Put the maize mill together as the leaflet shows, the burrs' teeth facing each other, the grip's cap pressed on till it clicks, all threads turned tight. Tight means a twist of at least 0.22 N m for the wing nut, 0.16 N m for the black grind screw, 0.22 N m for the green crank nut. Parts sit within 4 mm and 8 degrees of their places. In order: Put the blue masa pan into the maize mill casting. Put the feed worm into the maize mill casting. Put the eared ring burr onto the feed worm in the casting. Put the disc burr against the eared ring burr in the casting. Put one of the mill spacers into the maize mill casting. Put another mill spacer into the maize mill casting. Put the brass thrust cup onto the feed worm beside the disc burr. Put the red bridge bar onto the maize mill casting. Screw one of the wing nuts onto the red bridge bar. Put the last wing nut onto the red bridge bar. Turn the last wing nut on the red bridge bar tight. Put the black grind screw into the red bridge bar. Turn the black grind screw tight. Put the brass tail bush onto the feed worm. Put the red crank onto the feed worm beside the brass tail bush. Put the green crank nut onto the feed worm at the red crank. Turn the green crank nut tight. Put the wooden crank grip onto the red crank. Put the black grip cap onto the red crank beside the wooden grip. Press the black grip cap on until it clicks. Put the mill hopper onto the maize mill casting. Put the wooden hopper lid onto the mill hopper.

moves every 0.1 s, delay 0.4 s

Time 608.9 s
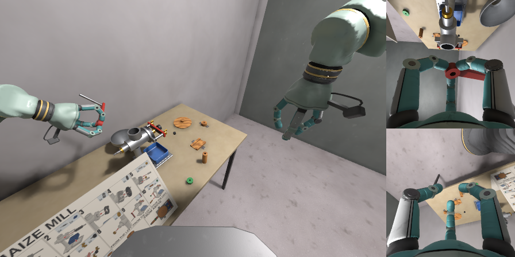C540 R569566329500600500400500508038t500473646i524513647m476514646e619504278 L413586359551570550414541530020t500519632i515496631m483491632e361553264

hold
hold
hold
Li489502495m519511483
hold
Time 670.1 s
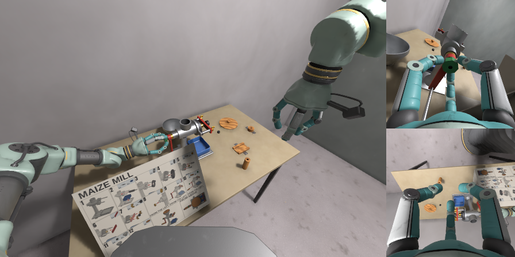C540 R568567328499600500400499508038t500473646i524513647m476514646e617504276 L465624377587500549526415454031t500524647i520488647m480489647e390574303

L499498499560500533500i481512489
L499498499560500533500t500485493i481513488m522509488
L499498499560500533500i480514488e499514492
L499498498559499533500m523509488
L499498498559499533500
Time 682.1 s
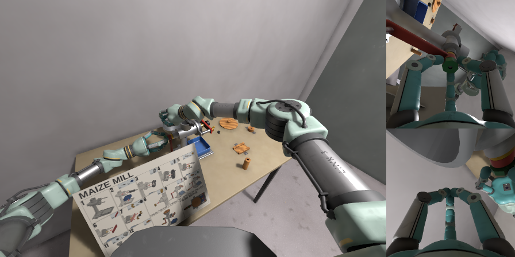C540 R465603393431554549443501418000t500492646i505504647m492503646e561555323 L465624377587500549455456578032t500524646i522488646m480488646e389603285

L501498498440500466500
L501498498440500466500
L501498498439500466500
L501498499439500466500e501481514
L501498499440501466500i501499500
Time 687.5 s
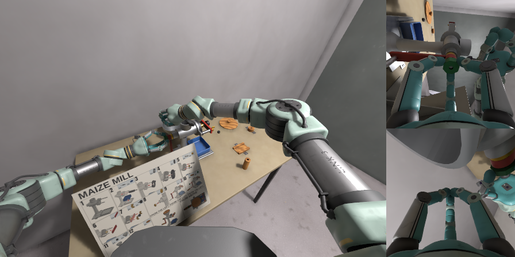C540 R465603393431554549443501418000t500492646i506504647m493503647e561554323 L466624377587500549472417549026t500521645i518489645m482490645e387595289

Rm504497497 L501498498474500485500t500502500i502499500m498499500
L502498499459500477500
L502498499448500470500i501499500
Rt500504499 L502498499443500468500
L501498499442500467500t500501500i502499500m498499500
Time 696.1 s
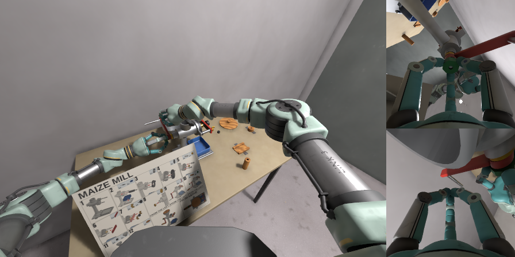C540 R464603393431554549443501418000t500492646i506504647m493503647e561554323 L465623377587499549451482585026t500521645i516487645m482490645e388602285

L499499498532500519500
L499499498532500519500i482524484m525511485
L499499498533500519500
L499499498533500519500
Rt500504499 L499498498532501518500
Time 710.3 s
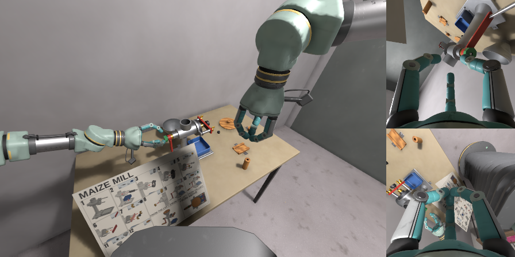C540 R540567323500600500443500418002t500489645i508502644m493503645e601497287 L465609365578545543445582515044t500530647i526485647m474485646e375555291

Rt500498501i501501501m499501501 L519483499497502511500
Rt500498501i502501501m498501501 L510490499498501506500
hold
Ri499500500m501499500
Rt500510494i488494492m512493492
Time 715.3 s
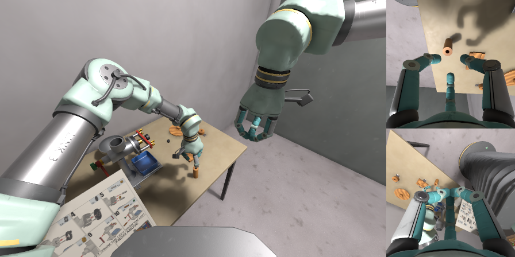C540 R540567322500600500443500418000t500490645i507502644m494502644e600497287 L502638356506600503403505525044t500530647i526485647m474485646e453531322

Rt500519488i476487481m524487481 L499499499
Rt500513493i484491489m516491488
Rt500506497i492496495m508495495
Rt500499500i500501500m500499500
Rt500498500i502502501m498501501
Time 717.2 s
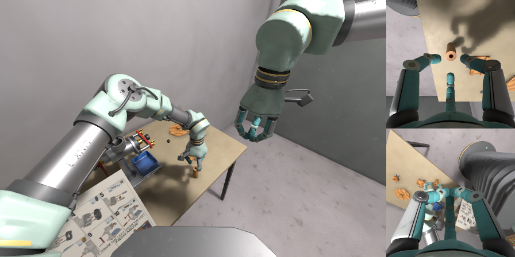C540 R540567322499600500443500418001t500489645i507502644m493502645e600497287 L504642355500600500404500528044t500530647i526485647m474485646e458539323

Rt500512493i484492489m516491489
Rt500505497i492496495m508495495
Rt500499500i501501500m499500500
Rt500498501i502501501m498501501
hold
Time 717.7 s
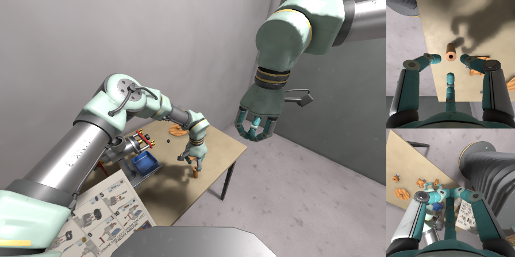C540 R540567322499600500443500418000t500491644i506501643m494502644e600497287 L504642355500600500404500528044t500530647i526485647m474485646e458539323

hold
Rt500506497i493496496m507496496
Rt500514492i482491488m518490487 L498502499
Rt500519488i477487482m524487481 L498512499e499518503
Rt500512493i485492489m515491489 L498523498e496529504
Rt500505497i493496496m507496495 L498530498e495536504
Rt500498501i501501501m499501501 L498530499e496536503
Ri502501501m498501501 L498524499e496531502
L499516499e497522500
Rt500501499i499500499m501499499 Le498514500
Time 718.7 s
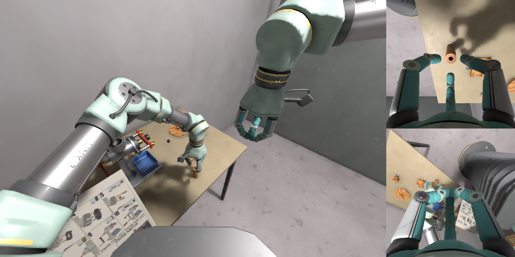C540 R540567322499600500443500418000t500492644i506501643m495501643e600497287 L504646355500600500404500528044t500530647i526485647m474485646e458543324

Rt500510494i488494492m512493491 L499502499
Rt500518489i478488484m522488483
Rt500516491i481490486m520489485
Rt500509496i489494493m511494493
Rt500502499i497499499m503498499
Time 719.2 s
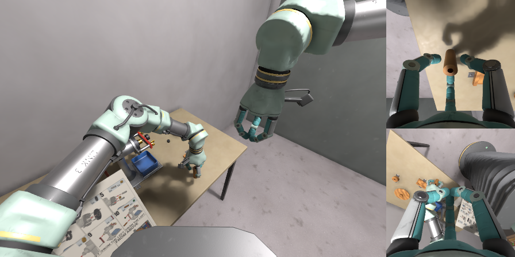C540 R540567322500600500443500418002t500489645i508502644m493502645e600497287 L504656355500600500404500528044t500530647i526485647m474485646e456554324

Rt500498501i502501502m498501502
Ri502501501m499501501 Lt500492500i494504500m506504500
Lt500487500i490506500m510506500
Rt500503499i497498498m504498498 Li490506500m510506500
Rt500512493i486492490m514492489 Lt500496498i494503498m505503498
Rt500519488i477487481m523487481 Lt500499500i499500500m501500500
Rt500514491i482491487m518490486 Lt500492497i492505496m508504496
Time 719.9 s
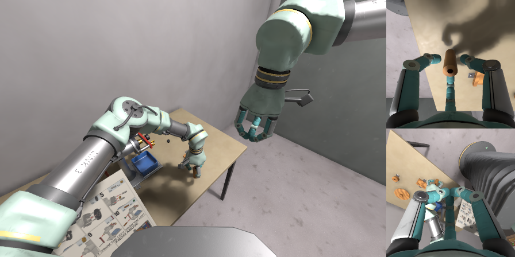C540 R540567322499600500443500418002t500489645i508502645m493502645e600497287 L503656355500600500404500528042t500529647i525486647m475485646e456554324

Rt500507496i491495494m509495494 Lt500486494i485509492m515509492
Rt500500499i499500500m501499500 Lt500482491i478513487m522513487
Rt500498501i502501501m498501501 Lt500484492i479512488m520512489
Rt500498501i502501501 Lt500485493i480511489m519511490
Lt500486493i481511489m518509490
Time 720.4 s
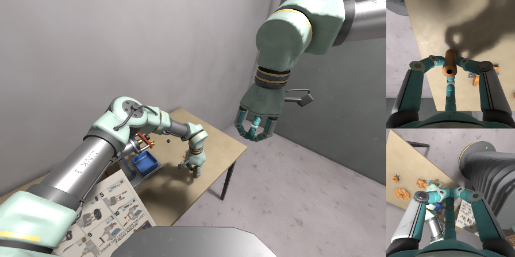C540 R540567322499600500443500418000t500492644i506501643m495501643e600497287 L503656355500600500404500528024t500519647i518490646m482490646e456554324

Rt500503498i496499498m504498498 Lt500488494i484510491m516508492
Rt500512494i485493491m515492491 Lt500491496i488508494m512505494
Rt500520488i476488481m524487481
Rt500517490i479489484m521489484 Lm511505495
Rt500510495i488493492m513493491
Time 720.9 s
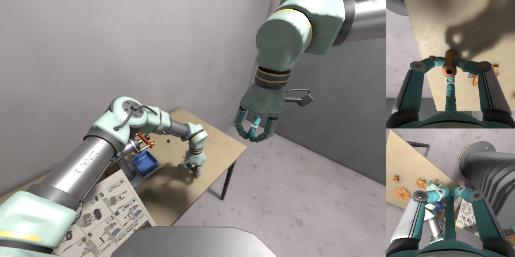C540 R540567322499600500443500418002t500489645i508502644m493502644e600497287 L503656355500600500404500528020t500517646i517490646m484491646e456554324

Rt500503498i496498497m505497497 L499492498
Rt500498501i502501501m498501501 L499480498e493494501
Rt500498501i502501501 L496466499502497498500e481483501
L490455499503494495500e468472500
Rt500503498i496498498m504497497 L483452500505490491500i486508493m512506494
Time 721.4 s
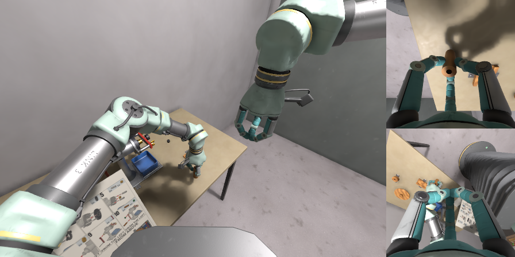C540 R540567322499600500443500418000t500492644i506501643m495501643e600497287 L504656355500600500404500528021t500517646i517490646m484490646e456554324

Rt500512493i485492490m515491489 L478454500505488488500
Rt500520487i476487480m524486480 L476460500506486486500
Rt500513492i483491488m517491488 L475463500505485484500
Rt500506497i492496495m508495495 L475464501505485484500t500490496i485508493m513507494
Rt500499500i500500501m500499500 L475464501504485483500i485508492m514507493
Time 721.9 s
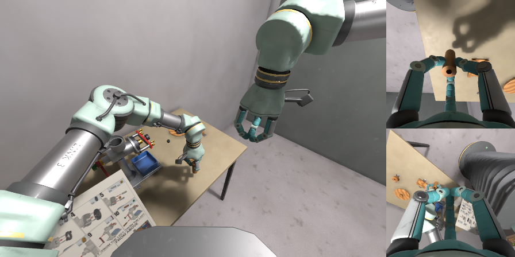C540 R539567322499600500443500418001t500489645i508502644m493502644e600497287 L501643355504600503403504522021t500517646i517490646m484490646e446545324

Rt500498501i502501501m498501501 L475465501504486484500i485509492
Rt500498501i502501501m498501501 L475465500503486483500t500490495
L475465500503486483500m514506493
Rt500504498i495498497m505498497 L475465500502486483500i486508493m513506494
Rt500513493i484492489m516492489 L476465501502487482500e453501474
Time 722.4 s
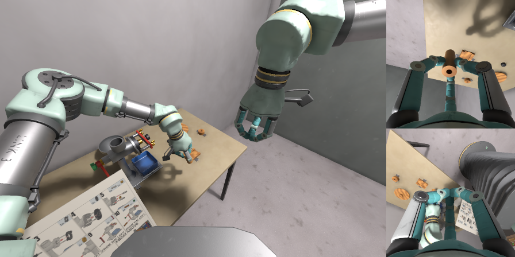C540 R540567322499600500443500418000t500490644i506501644m494501644e600497287 L492627356524596514403524502021t500517646i517490646m484491646e423535320

Rt500520488i476487481m524487481 L476465501501487482500i485508492m514506493
Rt500514492i483491488m517491488 L476465501500488481500
Rt500506497i491496495m509495495 L476466500500488481500t500489495i484509491m515507492
Rt500499500i500500501m500499500 L479469500500489483500
Rt500498501i502501501m498501501 L483475500499491486500i483510491
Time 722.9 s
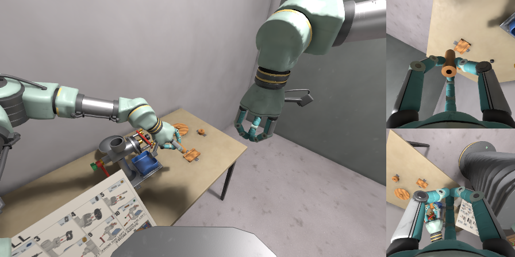C540 R540567323500600500443500418000t500491644i506501643m494501643e600497287 L482612358543587525414548484021t500517646i517490646m484490646e400533310

L489482500500495491500
hold
Rt500509496i490495494m510494494 L499495499500499498500i483509491
Rt500517490i480489485m520489485
Rt500520488i476487481m524487481
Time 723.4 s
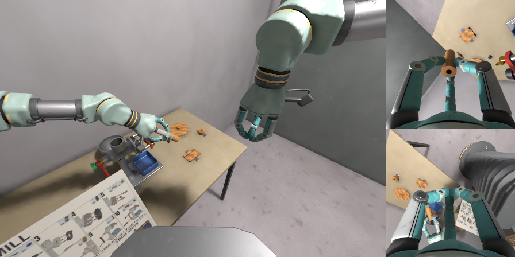C540 R540567323500600500443500418001t500489645i507502644m493502644e601497287 L473599359559573534432568471021t500517646i517490646m484490646e384536298

Rt500513492i484491488m517491488
Rt500506497i492496495m509495495
Rt500499500i500501500m501500500
Rt500498500i502502501m498501501 L502499498
hold
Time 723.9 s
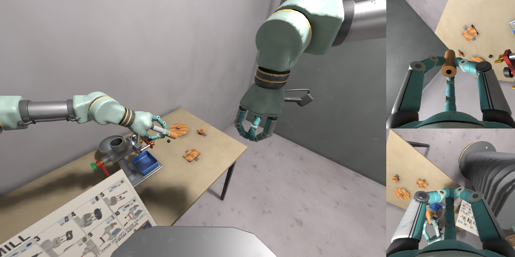C540 R540567323500600500443500418000t500491644i506501643m495501643e600497287 L472596359562571535436571469021t500517646i517490646m484490646e381537296

hold
Rt500508496i490495494m510494493
Rt500517491i480489486m520489485
Rt500520488i476487481m524487480
Rt500513493i484491488m517491488
Rt500506497i492495495m509496495
Rt500499500i501500500m501500500
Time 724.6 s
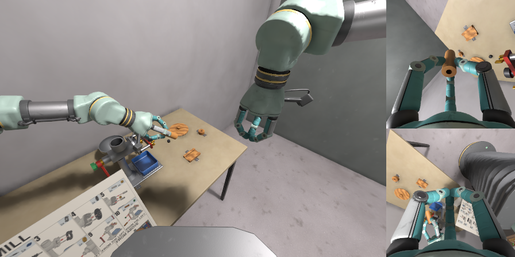C540 R540567323500600500443500418000t500491644i506502643m494501644e600497287 L472596359562571535436571469021t500517646i517490646m484490646e381537296

Rt500497501i503501501m499501501 B497504504
B490513512
B481525523
Rt500506497i493496496m507496495 B472536534
Rt500515492i482491488m517491487 B466543542
Rt500520488i476487482m523487481 B462548546
Rt500512493i485492489m515492489 B461550547
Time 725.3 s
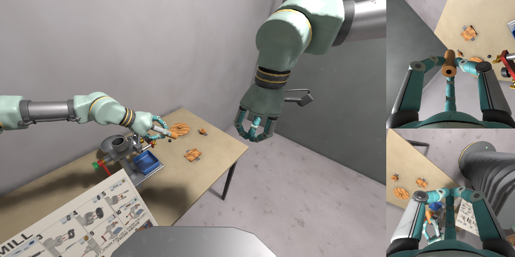C540 R539567322499600500443499418002t500489645i508503644m493502645e598497286 L471597358561571535436570469021t500517646i517490646m484490646e379537295

Rt500505498i493496496m507496496 B462547545
Rt500498501i502501501m499501501 B467541540
Rt500497501i502501501m498501501 B474533532
Rt500498500 L507499501 B482523522
Rt500501499i498499499m502499499 B491511511
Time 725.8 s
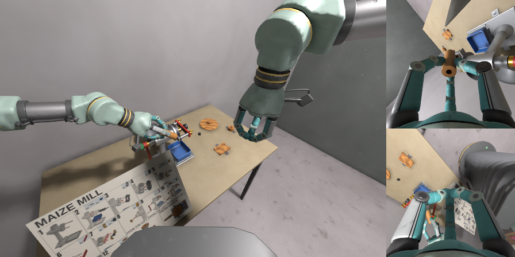C540 R540566322500600500443500418000t500492644i505501643m495501643e602497287 L472596358562570535437571469021t500517646i517490646m484490646e382537296

Rt500511494i487493491m514493491
Rt500519489i477488483m523487482
Ri478488483
Rt500511494i486493491m514492490
Rt500504498i494497497m506497496
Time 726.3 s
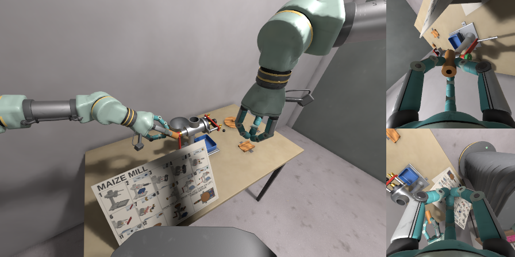C540 R541566324500600500443500418002t500489645i508503644m492503644e603498289 L474596360562570535437571469021t500517646i517490646m484490646e385537299

Rt500497501i502501501m498501501
Ri502501501
hold
Rt500502499i498499499m502499499
Rt500511494i487493491m513493491
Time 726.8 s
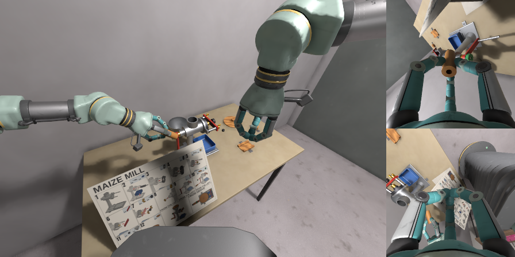C540 R539567322500600500443500418000t500491644i506502643m494502643e600497287 L472596359562571535436571469021t500517646i517490646m484490646e381537296

Rt500519489i478488482m523488482
Ri479488483m522488483
Rt500511494i486493490m514492490 Lt501489495m516506492
Rt500504498i494497497m506496497
Rt500497501i502501501m498501501 L500499499500499498500
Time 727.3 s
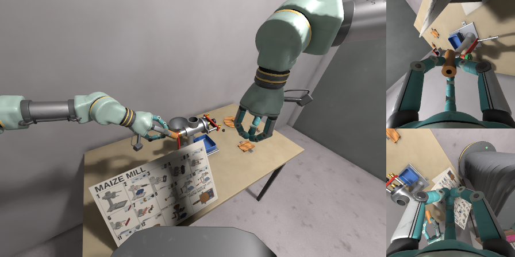C540 R540567323500600500443500418000t500490644i506502643m494502644e600497287 L472596359562571535436571469021t500517646i517490646m484490646e382537296

Ri502501501m498501501 L498500499500497494500
Ri502501501 L494501498499494489500
Rt500503499i497498499m503498498 L488503498498492484500
Rt500512494i486492491m514492490 L482506498497491480500
Rt500520488i477487481m523487481 L475509500497491478500
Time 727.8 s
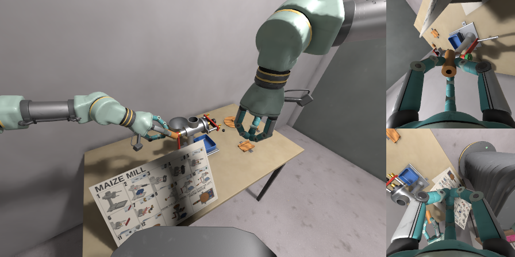C540 R540567323500600500443500418000t500490644i507502644m494502644e601497288 L472596359562570535437571469021t500517646i517490646m484490646e382538296

Rt500517490i479489484m521488484 L470512501497491478500
Rt500510494i487493491m513493491 L466513502497492478500
Rt500503498i495498497m505498497 L465514503496492478500
Rt500497501i502502502m498502502 L464514503496493477500
Ri502501501 L465515503495494477500
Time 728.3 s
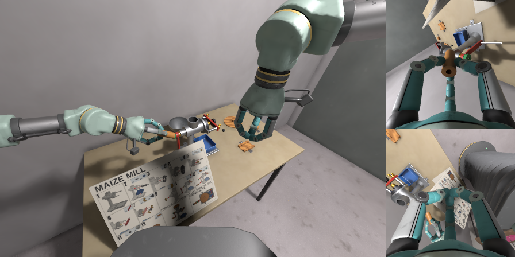C540 R540567323500600500443500418000t500492644i506501643m494501643e600497287 L467598359572556540458582461021t500517646i517490646m484490646e374548289

Rm499501501 L465516503495495477500
Rt500503499i497498498m504499498 L466522503495495477500
Rt500512494i486492490m515492490 L469534502496496477500
Rt500520488i477487481m523487481 L476548501496497479500
Rt500517489i479489483m521489483 L485559501497498483500
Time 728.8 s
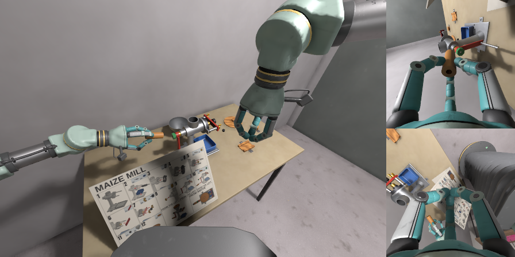C540 R540567323500600500443500418002t500489645i508503644m493503645e601497288 L452604361582534546491587452021t500517646i517490646m484490646e367570276

Rt500510494i487493491m513493490 L493566500498499488500
Rt500503498i495498497m505497497 L499569499498499491500
Rt500497501i502501501m497501501 L502569499499499493500
Ri502501501 L504568500498499493500
L509559503499500495500
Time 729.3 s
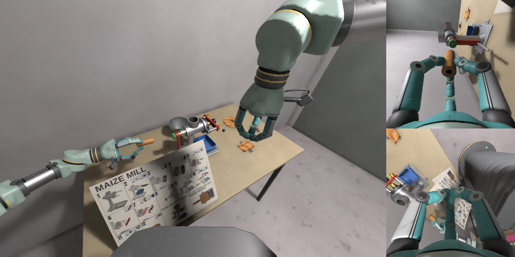C540 R540567323500600500443500418000t500492644i506501643m495502643e601497288 L440619363587510548520582446021t500517646i517490646m484490646e371590270

Rt500503499i497498498m504498498 L517541507499500496500
Rt500512494i486492491m515492491 L520522509
Rt500519489i477487482m524487482 L515508507t501490495i482509490
Rt500514492i482491487m518490487 Lt501490495
Rt500507496i490495494m509495494 L502498500t501490495
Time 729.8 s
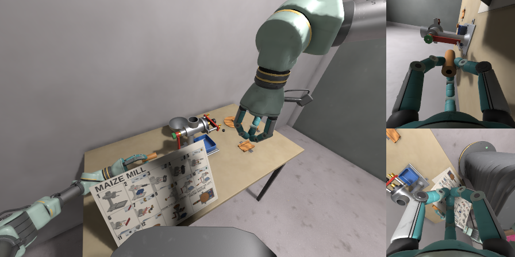C540 R540567323500600500443500418002t500489645i508503644m492503644e601497288 L440648363587501549530577444021t500517646i517490646m484490646e386609275

Rt500500499i499500500m501499500
Rt500498501i502502502m498501502 Lt501489495i481509489m516508492
Rm498501501
hold
Rt500508496i491495494m509495494
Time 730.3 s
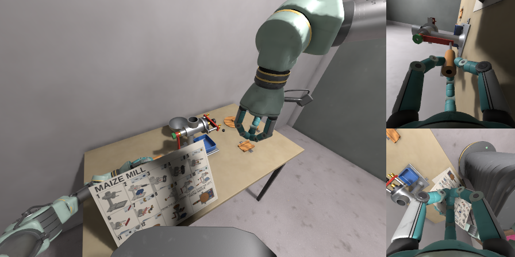C540 R540567323500600500443500418000t500492644i506501643m495502643e600497287 L445654366587499549532577444021t500517646i517490646m484490646e394614279

Rt500516491i480489486m519489486 L500497499
Rt500520487i476487480m524486480
Rt500513492i483491487m517490487
Rt500507496i491495494m509494494 L501498499
Rt500499500i499500500m501499500
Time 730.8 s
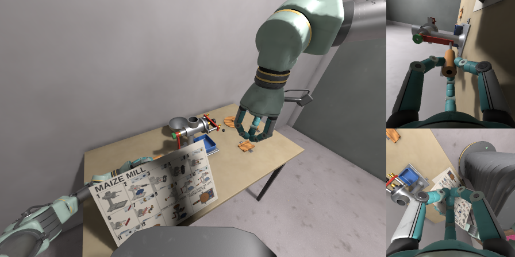C540 R540567323500600500443500418000t500491644i507502644m494502644e600497288 L445654366587500549532577444021t500517646i517490646m483491646e394613279

Rt500497501i502501501m498501501
hold
Rm499500500 L501498499
Rt500509496i490495494m510494494
Rt500517490i480489485m520489484
Rt500520488i476487481m524487480 Lt501489495i482510490m517506492
Rt500513492i484491488m517491487
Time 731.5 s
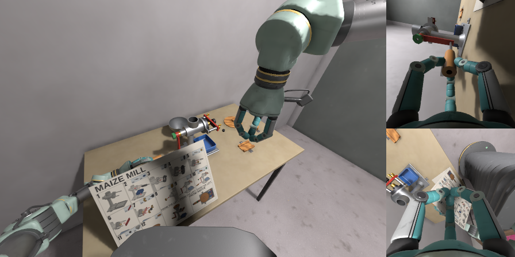C540 R540567323500600500443500418002t500489645i508502644m493503645e601497288 L445654366587500549532577444021t500517646i517490646m483491646e394613279

Rt500506497i492496495m508495495
Rt500499500i500501500m501500500
Rt500497501i502501501m498501501
hold
hold
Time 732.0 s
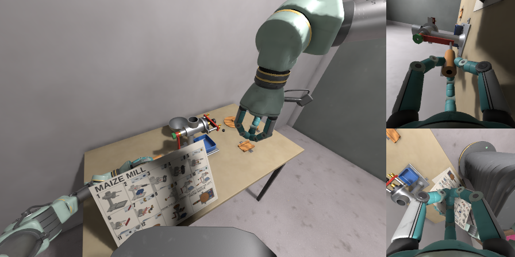C540 R540567323500600500443500418000t500492644i506501643m495502643e601497288 L445654366587500549532577444021t500517646i517490646m484490646e394613279

Rt500509495i489494493m511494493
Rt500518490i479489485m521488484
Rt500520488i476488481m524487481
Rt500513492i483491488m517491487
Rt500506496i491495494m509495494
Rt500499500i499500500m501499500
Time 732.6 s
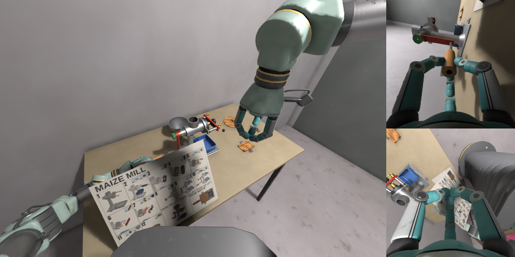C540 R540567323500600500443500418000t500491644i506501643m494502644e601497288 L445654366587500549532577444021t500517646i517490646m484490646e394613279

Rt500498501i502502501m497501501 L502498499
Rm498501501 L503499499
L504500499
Rt500506497i493496496m507496496 L504500499500499500500
Rt500514492i483491488m518490487 L505500500
Rt500519488i477487482m523487481 L506498501
Rt500512494i485492490m515491489 L506498502
Rt500505498i493496497m507496496 L507498502
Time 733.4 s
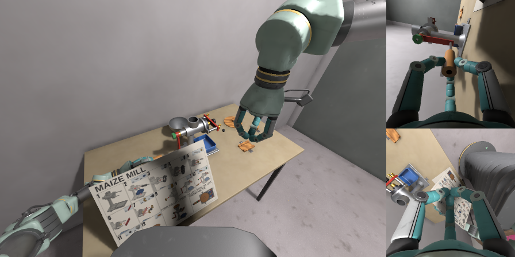C540 R540567323500600500443500418002t500489645i508503644m492503645e601497288 L446654366587500549532577444021t500517646i517490646m484490646e394614279

Rt500498501i502501501m499501501 L507498502
Rt500498501i502501501m498501501 L507498502
L506498502
Rt500501499i499500499m501499499 L506498502
Rt500510494i488494492m512493491 L505498501
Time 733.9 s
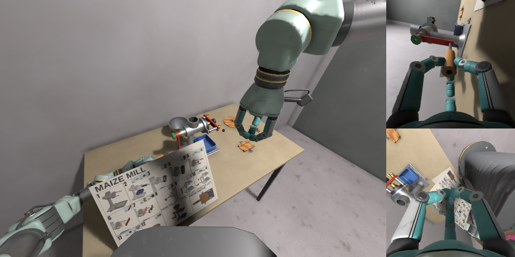C540 R540567323500600500443500418000t500491644i506501643m494501643e601497288 L448655367587500550532577444021t500517646i517490646m484490646e395614280

Rt500518489i478488483m522488483
Rt500518489i477488483m523487482 L502498499
Rt500511494i486492490m515492490
Rt500505497i494497496m507496496
Rt500498501i502501501m499501501
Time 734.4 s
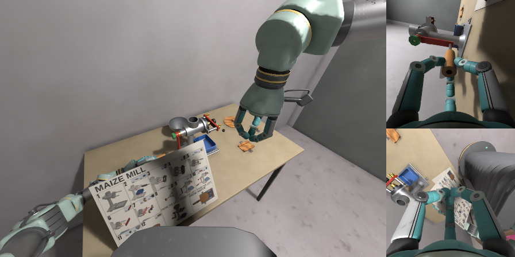C540 R540567323500600500443500418000t500490644i507502643m494502644e600497288 L450655368587500550532577444021t500517646i517490646m484490646e397615281

Rt500498501i502501501m498501501
L501498500
L509498504
Rt500507496i491495495m509495494 L518498509
Rt500516491i481490487m519489486 L528499513
Rt500520488i476487481m524487481 L532499516
Rt500514492i483491487m517490487 L532498517
Rt500507496i491495494m509495494 L530498515
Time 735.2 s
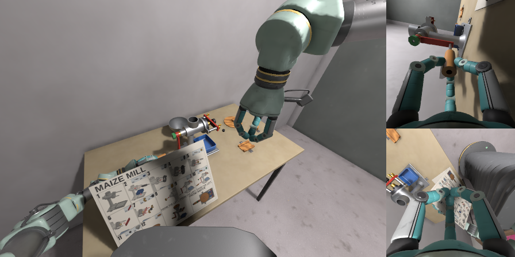C540 R540567323500600500443500418002t500489645i508502644m492503645e601497288 L451655369587500550532577444021t500517646i517490646m484490646e397615281

Rt500500499i499500500m501499500 L523498511
Rt500497500i502501501m498501501 L517498507
Rt500498501i502501501
hold
Rt500508497i491496495m509495495 L502498499
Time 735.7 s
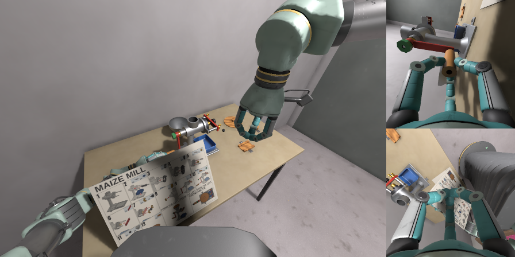C540 R540567323500600500443500418000t500492644i506501643m495501643e600497287 L463655376587499550532577444021t500517646i517490646m484490646e406616287

Rt500516491i481490486m519489486
Rt500520488i476487481m524487481
Rt500514492i483491487m517491487
Rt500507496i491495494m509495494
Rt500500499i499500500m501499500 Lt501493497i487508493m512505494
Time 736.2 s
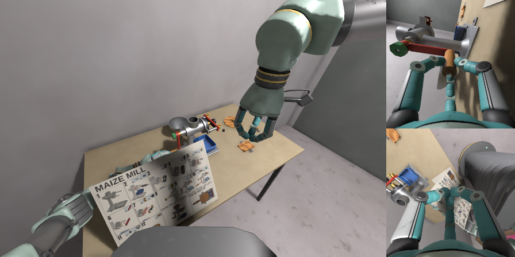C540 R540567323500600500443500418001t500490645i507502644m493502644e601497288 L467655378587500550532577444021t500517646i517490646m484490646e409616290

Rt500497500i502501501m498501501 Lt500498499i496502498m504501498
Ri502501501 Lt500501500i501500500m499500500
L502498500t500502500i502499500m498499500
Rt500505498i494497497m506497497 Lt500503500i502498500m497498500
Rt500514494i484491489m517491489 Lt500505500i503498500m496498500
Rt500520488i476487480m524487480 Lt500510500i507495500m492495500
Rt500513493i484492488m516491488 Li506497500m494497500
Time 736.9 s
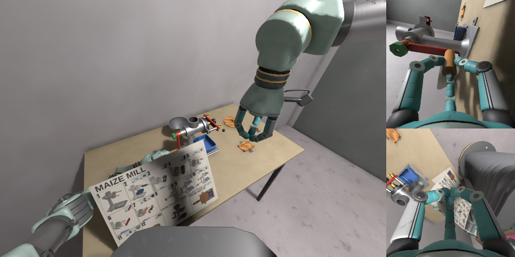C540 R540567323500600500443500418002t500488644i508502644m493502644e601497288 L467655378587500550532577444023t500518646i518490646m483490646e409616290

Rt500505497i492496495m508496495
Rt500499501i501501501m500501501
Rt500498501i502501501m499502501 L500498498t500501500
Rt500498501 Lm499500501
Rt500499500
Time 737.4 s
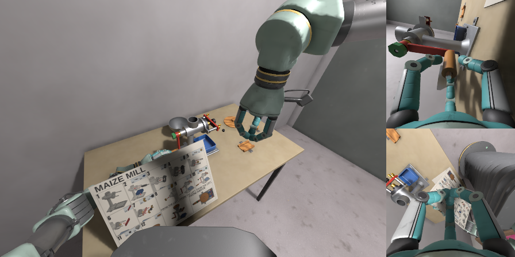C540 R540567323500600500443500418000t500492644i506501643m495501643e600497287 L467655378587500550532577444040t500527646i524486646m476486646e410616290

Rt500509495i489494492m511494492
Rt500517490i479489484m521488484 L498498497
Rt500519488i477487481m523487480 L488498491
Rt500512494i485492490m515491489 L476498485
Rt500505498i493496496m507496496 L469498481
Rt500498501i501501501m499500501 L470498482
Rt500497501i502501501m497501501 L481497487
